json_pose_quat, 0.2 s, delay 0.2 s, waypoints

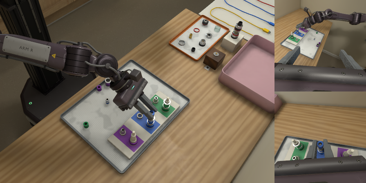R 762 -154 101, 76 12 -64, 16 -99 0, 17. L 534 185 317, 7 -89 -45, -96 -18 21, 110. Camera 952 -529 790, -32 49 -81, 81 59 4
{"right": {"position": [0.762, -0.154, 0.101], "rotation": [0.034, -0.902, -0.074, -0.423], "gripper": 0.017}, "left": {"position": [0.534, 0.185, 0.317], "rotation": [0.399, 0.690, -0.501, 0.338], "gripper": 0.110}}

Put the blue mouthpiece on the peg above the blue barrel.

{"right": {"position": [0.763, -0.153, 0.092], "gripper": 0.013}, "left": {"position": [0.536, 0.185, 0.316]}}
